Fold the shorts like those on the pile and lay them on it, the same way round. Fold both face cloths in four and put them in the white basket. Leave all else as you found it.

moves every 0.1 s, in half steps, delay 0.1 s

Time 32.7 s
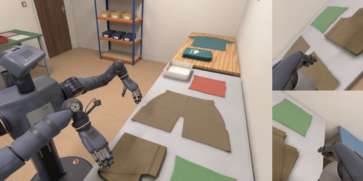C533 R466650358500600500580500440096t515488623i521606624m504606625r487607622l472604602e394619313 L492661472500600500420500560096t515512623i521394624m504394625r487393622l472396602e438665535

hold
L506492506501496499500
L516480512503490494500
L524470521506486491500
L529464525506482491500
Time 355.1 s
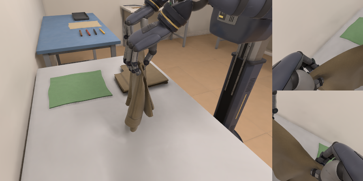C534 R500558411498600493402497478003t518538624i519557627m504554625r487550623l472550609e527519501 L504558364496599510600503509004t517459622i522440625m504441625r488445622l472445609e609517353

hold
hold
hold
hold
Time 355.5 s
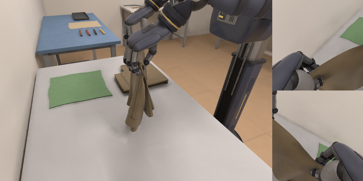C534 R500558411498600493402497478003t518538624i519557627m504554625r487550623l472550609e527519501 L504558364496599510600503509004t517459622i522440625m504441625r488445622l472445609e609517353

hold
hold
hold
R498498506 L500496504500498502500
R480496522500496502500 L488494522500496504500
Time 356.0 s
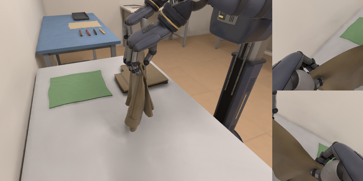C534 R500558411498600493402497478003t518538624i519557627m504554625r487550623l472550609e527519501 L504558364496599510599503510004t517459622i522440625m504441625r488445622l472445609e609517352

R461492541498494504500 L473492542500494504500
R451492551498492504500 L465490555498492504500
R449492555498492504500 L463490557498492504500
R453492551498492504500e485498556 L465492553500492504500e466484519
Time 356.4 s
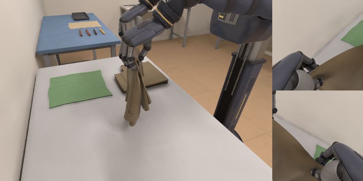C534 R491556419496600492404494474002t518538624i519557627m504554625r487550623l472550609e523520512 L498556373492599509599506515004t517459622i522440625m504441625r488445622l472445609e603515356

R457492547500492504500e489496558 L469494550500492504500
R459492547500492504500 L471492550500492504500
R459492549498492504500 L471494552500492504500
R457494551498492504500 L469492554498492504500e464484525
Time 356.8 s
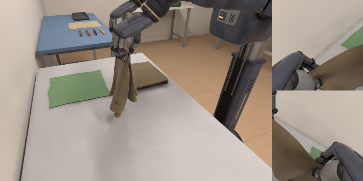C534 R482555430494599491406491468002t518538624i519557627m504554625r487550623l472550609e521520524 L491555383489599509597509520004t517459622i522440625m504441625r488445622l472445609e596513360

R459496553498494502500 L471496554498492504500e466486525
R463496551498494502500 L475496554500492504500e470488526
R465498549500492504500 L477500552500494504500
R463500549500492504500 L475498554498494504500
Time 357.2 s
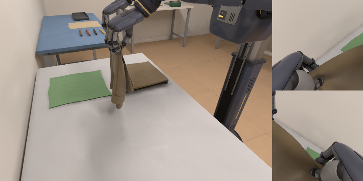C534 R473554441492599489408489463002t518538624i519557627m504554625r487549622l472550609e520521534 L484554395486599508596511526004t517459622i522440625m504441625r488445622l472445609e588511366

R463500553500494502500 L475498556498494502500
R463500557498494502500 L475498560500492502500
R463498557498494502500 L475500562500492502500
R463500557500494502500 L475500562500494502500e463492543
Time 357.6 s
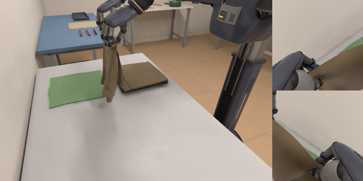C534 R464555452491599488410486458002t518538624i519557627m504554625r487549622l472550609e521524544 L478554407484599506594513531004t516459622i522440625m504441625r488445622l472445609e580510374

R465500557500492502500 L475500560498494504500e465490545
R467500556498492502500 L477500558498492504500e465494547
R467500554498494502500 L477500556500494502500e467498548
R469502550498496502500 L479502552500494502500
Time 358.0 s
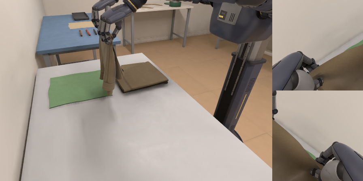C534 R457555465490599487413485453002t519538624i519557627m504554625r487549622l472550609e522525553 L473555420482598504592515535004t516459622i522440625m504441625r488445622l472445609e572509385

R473502546500496502500 L481502548
R479502538500496502500 L485502542498496502500
R483504534498498502500e506498520 L487504536500496504500
R488510530498498504500 L492512532500498504500
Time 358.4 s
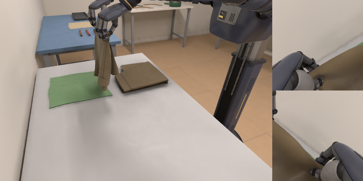C534 R451556474489598486414484451002t519538624i519557627m504554625r487549622l472550609e523526558 L469556430481598503591517538004t516459622i522440625m504441625r488445622l472445609e568510393

R492518528 L496518528498498504500
R496530526498498502500 L498528526
R500538524498498504500 L502538524498498504500
R504542520 L506542520e494514508
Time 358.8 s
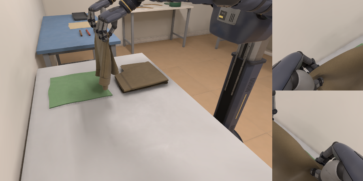C534 R449561480487598484416481450002t519538624i519557627m504554625r487549622l472550609e525530563 L467561436478598502590519539004t516459622i522440625m504441625r488445622l472445609e565513397

R510540514498500502500 L510540516500500502500e496510504
R516536512 L516536512500500502500
R524534510500500502500 L524534510500500504500
R530530512500500504500 L530530510
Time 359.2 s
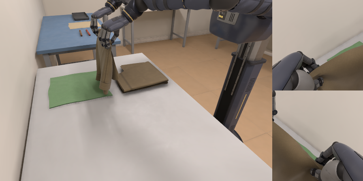C534 R451570483486598483416479450002t519539624i519557627m504554625r487549622l472550609e527533568 L470570440476597501589521540004t516459622i522440625m504441625r488445622l472445609e565516396

R534530515 L534528515498500502500
R538528517498500502500 L538528517
R542530519 L542530519
R542530519498500502500 L542530517500500502500e502508492
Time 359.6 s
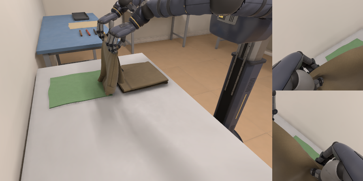C534 R459577486484597482416477450002t519539624i519557627m504554625r487549622l472550609e532537576 L477576443475597500589523539004t516459622i522440625m504441625r488445622l472445609e566518394

R538528517 L538528517e502506494
R524516510 L524516510e502502496
L510506504
hold
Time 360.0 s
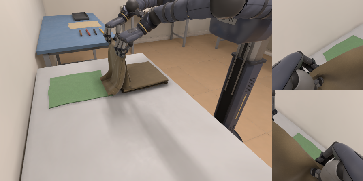C534 R465581489483597482417476450002t519539624i519557627m504554625r487549622l472550609e534538580 L483581446474596500589524539004t516459622i522440625m504441625r488445622l472445609e566519393

R500500498
Lt502476489
hold
Lr500502500
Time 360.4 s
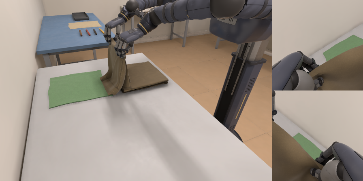C534 R465581489483597482417476450002t519539624i519557627m504554625r487549622l472550609e534538580 L483581445474597500589524539004t516459622i522440625m504441625r488445622l472445609e566519393

Li498517494m500510496
R500500498
hold
Lt503475488i500518493r500502499l500501500
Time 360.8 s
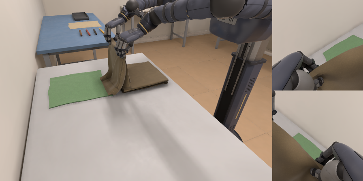C534 R465581489483597482417476450002t519539624i519557627m504554625r487549622l472550609e534538579 L483581445474597500589524539004t516459623i520440625m504441625r488446622l472445609e566519393

Lm501510496
hold
Lr500502500
hold
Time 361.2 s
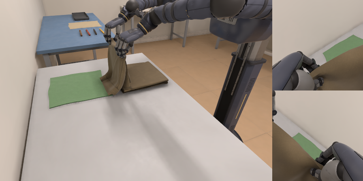C534 R465581489483597482417476450002t519539624i519557627m504554625r487549622l472550609e534538579 L483581445474597500589524539004t517460623i522441625m504441626r487446622l472446609e566519393

hold
hold
Lt502474487
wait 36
R512502506 L512504504
R524508510 L524508510498500502500
R530512512500500502500 L530512512
R530512514 L530514512
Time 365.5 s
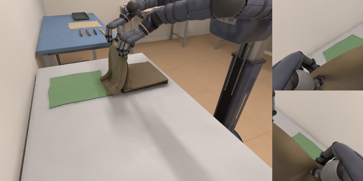C534 R468583490483597482417476450002t519539624i519557627m504554625r487549622l472550609e536539582 L486583447473596500589525539004t517460623i522441625m504441626r487446622l472446609e566520393

R530514512 L530516512
R530518512498500500500 L530516512
R532518512 L530518512500500502500e498502504
R532520514500500502500 L530518512
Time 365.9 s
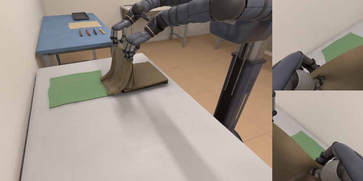C534 R474586493482597481417475451002t519539624i519557627m504554625r487549622l472550609e540540587 L493586450473596500589525539004t517460623i522441625m504441626r487446622l472446609e566521392

R532520514 L534520515
R534524515 L534524515500500502500
R536528515498500502500 L534528515
R536530515 L536530517498500502500
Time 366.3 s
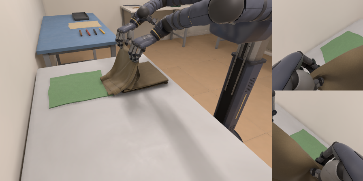C534 R481591496481596481417474451002t519539624i519557627m504554625r487549622l472550609e545542591 L500591453471596500588527539004t517460623i522441625m504441626r487446622l472446609e566525393

R536530515e520500520 L536532517
R536532517500500502500 L536532517498500502500
R534532517498500502500 L536530515
R536530515498500502500 L536530515500500502500e494514516
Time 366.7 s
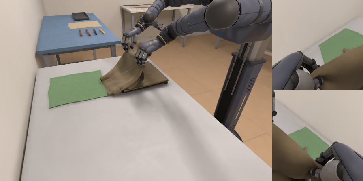C534 R489598499479596480418472451002t519539624i519557627m504554625r487549622l472550609e549543595 L507598456470595498588528539004t517460623i522441625m504441626r487446622l472446609e565530395

R534526515 L534528515e494514518
R534526515500500502500 L532526514498500502500e496526516
R534526515 L534526515498500502500e500538508
R534526515498500502500 L534526515500500502500e504548504
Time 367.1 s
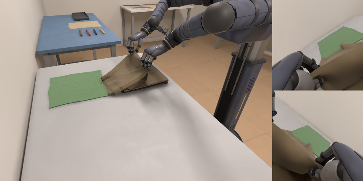C534 R496604502478595479418470451002t519539624i519557627m504554625r487549622l472550609e553544599 L514604459469595497587530538004t517460623i522441625m504441626r487446622l472446609e564535397

R532524512 L532524514500500502500e504542506
R532524514 L534524513e500528514
R532522514500500502500 L534524515498500502500
R530520514498500502500 L530520514
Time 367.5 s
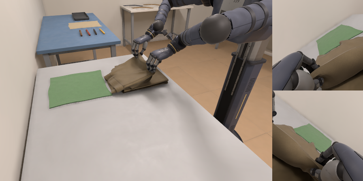C534 R503610505477595478418469451002t519539624i519557627m504554625r487549622l472550609e557545601 L521610462467594497587531538004t517460623i522441625m504441626r487446623l472446609e564542400

R520512508 L518512508500500502500
R508504502 L506504502
hold
hold
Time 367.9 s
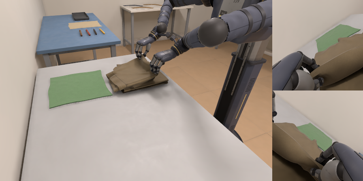C534 R506612507476594477419468452002t519539624i519557627m504554625r487549622l472550609e559545602 L524612464466594497587533538004t517460623i522441625m504441626r487446623l472446609e564544401

hold
hold
R512506506500500502500 L514506506
R524514510 L524514510498500502500
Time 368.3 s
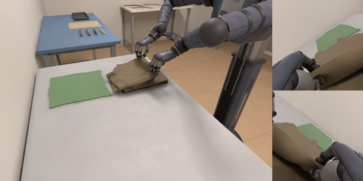C534 R507613507476594477419467452002t519539624i519557627m504554625r487549622l472550609e559545602 L525613464466594497587532538004t517460623i522441625m504441626r487446623l472446609e564545401

R530518512498500502500 L530516512498500504500
R528516512498500504500 L528514510
R524514512 L526514510500500502500
R522512510498500502500 L522512510498500504500
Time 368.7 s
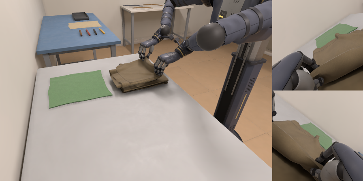C534 R513616510474594476420465452002t519539624i519557627m504554625r487549622l472550609e562545604 L531616466464593496586535538004t517460623i522441625m504441626r487446623l472446609e565549404

R520510508498500502500 L520512508e508530508
R520510508498500502500 L518510508e510532506
R518508506 L518510506500500502500e506522506
R518508506500500502500 L518508506500500504500e504518510
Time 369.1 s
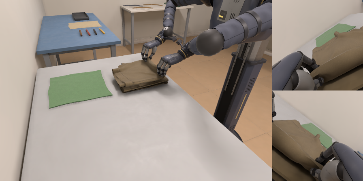C534 R516618511472593475420463452002t519539624i519557627m504554625r487549622l472550609e564545605 L535618468462592495585537537004t517460623i522441625m504441626r487446623l472446609e566555406

R516508506498500504500 L516506506498500504500e506520508
R514506506 L512504506e508522506
L508504504
hold
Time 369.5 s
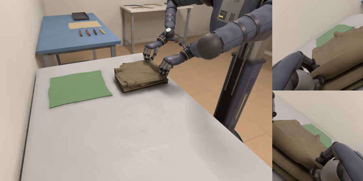C534 R519619512470592474421461453002t519539624i519557627m504554625r487550623l472550609e565545606 L537619469461592494584539537004t517460623i522441625m504441626r487446623l472446609e567558407

hold
hold
Rt499525489i500482493m500496498r500502500l499503501 Lt501480491i498512496m500506497r500498500l499497501
Rt497499500i502506500m500514502r499517503l495518503 Lt499505502i499492502m499487501r500486502l497483503
Rt496467502i502531501m500534502r497541501l497539500 Lt499534504i499468502m499468501r500465501l498468501
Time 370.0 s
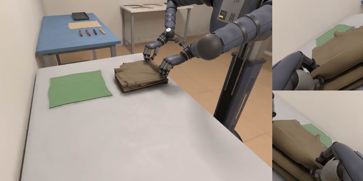C534 R519619512471592474421461453005t519539624i519559627m504558626r486555624l470555611e565545606 L537620469461592494585539537006t516460623i522440626m504438626r487441623l471440611e567558407

Rt497457501i501537500m500537501r498544499l501541496 Lt499545502i499461500m500464500r501463500l501462495
R500500500t498459498i500531498r501531497l504525495 Lt500540499i499469498m500476499
Rt499480497i500517497m500516498r503514497l503510496 Lt500520497i500487497m500487498r501488498l502487495
Ri500507498r503505498l502508496 Lr500492498l501495497
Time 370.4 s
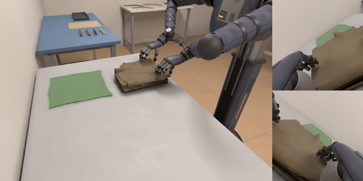C534 R519619513471592474421461453087t515494625i521597626m504595626r486599623l471594608e565545606 L537620469461592494585539537089t515506625i521400626m504403626r488405623l472403606e567558407

Rt500499500 Lt500501499m500497499
Rl500506497
hold
hold
hold
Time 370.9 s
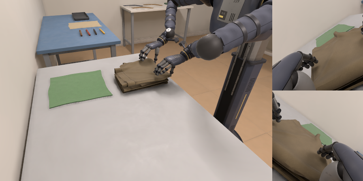C534 R519619513471592474421461453092t515493625i521600626m504600626r488601621l473597606e565545606 L537620469461592494585539537092t515507624i521400625m504400625r488399622l473403606e567558407

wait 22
L500500498
hold
hold
hold
R506492502t500508500i500492500m500492500r500491500l500491503 L504494502t500490500i500509500m500508500r500508500l500508503
R510486504502500500500t500511500i500488500m500489500r500488500l500488503 L510486504t500486500i500513500m500512500r500511500l500512503
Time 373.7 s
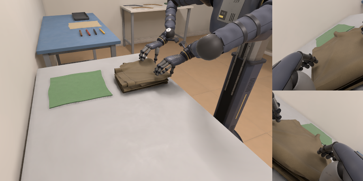C534 R519619513471592474421461453088t515495625i521598626m504598626r488598621l473594607e565544606 L538619469461592494585539537087t515504624i521402625m504402625r488401622l473406607e567558406

R512480504502500498500t500510500i500490500m500489500r500488500l500487502 L512480504502500498500t500487500i500512500m500512500r500511500l500513502
R510478504502500496500t500509500i500490500m500488500r500488500l499492499 L510478504502500496500t500487500i500512500m500512500r500511500l499509500
R506476502502500494500t500510500i500489500m500488500r500488500 L506476502502500494500t500488500i500512500m500512500r500511500
R502476500504500494500t500509500i500490500m500489500r500494500 L502474500502500494500t500496500i500502500m500501500l499498499
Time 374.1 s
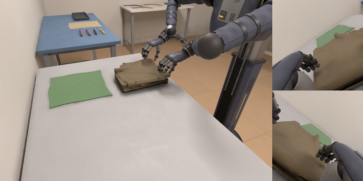C534 R522614514473593476420464452059t515509625i521583626m504582626r488582621l473579609e567541608 L540615470463593496586536537053t515487624i521420625m504419625r488417622l473421610e567557406

R500472500504500494500t500509500i500496500m500494500r500495500l500499500 L500472500504500492500t500487499i500506500m500502500r500507500l500500499
R500468500504500492500t500503500i500497500 L498470500504500490500t500501500i500501500m500501500e496480490
R498466498506500490500t500503500 L498466498504500490500t500490499i500508499m500506499l500502500e496476488
R496466498508500488500t500502499i500497499m500499499 L496464498504500490500t500503500i500501500m500503500e496476484
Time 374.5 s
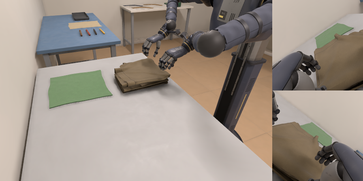C534 R522608514479595479418471451046t515516625i521577626m504576626r488577622l472578609e567537608 L540608470469595498588529539043t515481624i521424625m504421625r488423622l472421609e566553403

R494464498506500488500t500507499i500495499m500497499 L496464498506500488500t500494500i500503500m500501500
R494462496506500488500t500501500i501500500m501500500 L494462498506500488500t500504501i500498501m500501501
R494460496506500490500i500501500m500501500 L492462496504500488500i500499500
R492462496506500490500 L490462494504500488500
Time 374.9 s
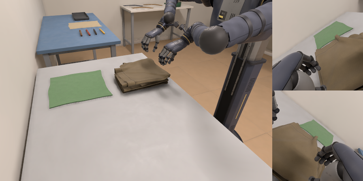C534 R520600513487598484416480450041t515519624i521575625m504575625r488577622l472578609e567534609 L539600470478598502590519540041t515480625i521425626m504423626r488423622l472422609e566549399

R486462494506500490500i500501500 L486460494504500490500
R482460492506500490500 L482460492504500490500e500472482
R478460490506500490500 L478460490504500490500e500468480
R474458488506500490500 L474458490506500490500
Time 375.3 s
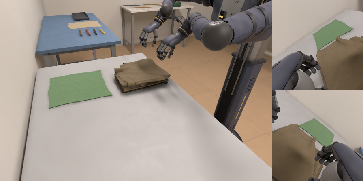C534 R517591512494599489415489449043t515518625i521576625m504576625r488577622l472578609e564534607 L535591468486599505591511540043t515482625i521424625m504424626r488423622l472422609e566543395

R472458486506500490500 L472458488504500490500
R470458486506500490500 L468458486504500490500
R468456486506500490500e462498477 L466456483504500490500
R468458486504500492500e464498475 L468458484504500492500
